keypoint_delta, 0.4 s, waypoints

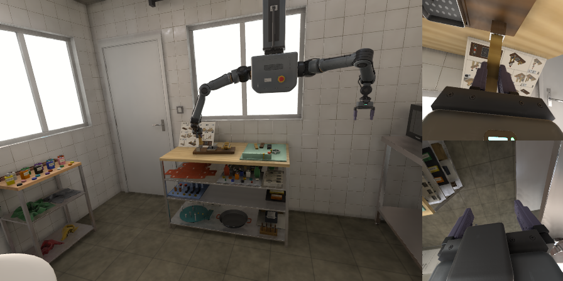R 1123 318 1601, 0 100 0, 95 0 -33, 94. L -150 495 2118, 12 71 69, -98 0 18, 27. Base. Camera 655, -2 25 97, 100 7 0

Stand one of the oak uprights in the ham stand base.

R500500500 L500512500525499495475499504 B500499500
